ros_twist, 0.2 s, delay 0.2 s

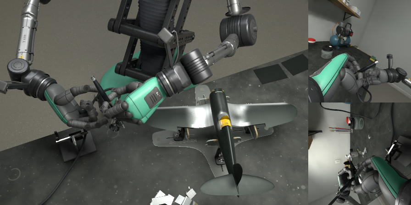R 618 124 167, -33 89 32, 58 46 -68, 40, tips 15 9 125, 15 85 126, 6 43 74, -10 41 66, -22 39 60. L 612 135 174, 16 -87 -47, -98 -9 -16, 0, tips 19 -36 106, 19 -55 107, 6 -45 63, -10 -43 56, -22 -42 51. Camera 924 389 748, -52 -22 -83, -39 92 0

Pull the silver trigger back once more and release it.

right_twist: {linear: {x: -0.017, y: 0.043, z: 0.022}, angular: {x: 0.02, y: 0.02, z: 0.01}}
right_gripper: {position: 0.040}
right_thumb: {thumb_x: 0.000, thumb_y: 0.000, thumb_z: 0.000}
right_index: {index_x: 0.000, index_y: 0.000, index_z: 0.000}
right_middle: {middle_x: 0.000, middle_y: 0.000, middle_z: 0.000}
right_ring: {ring_x: 0.000, ring_y: 0.000, ring_z: 0.000}
right_little: {little_x: 0.000, little_y: 0.000, little_z: 0.000}
left_twist: {linear: {x: 0.000, y: 0.000, z: 0.000}, angular: {x: 0.00, y: 0.00, z: 0.00}}
left_gripper: {position: 0.000}
left_thumb: {thumb_x: 0.000, thumb_y: 0.000, thumb_z: 0.000}
left_index: {index_x: 0.000, index_y: 0.000, index_z: 0.000}
left_middle: {middle_x: 0.000, middle_y: 0.000, middle_z: 0.000}
left_ring: {ring_x: 0.000, ring_y: 0.000, ring_z: 0.000}
left_little: {little_x: 0.000, little_y: 0.000, little_z: 0.000}
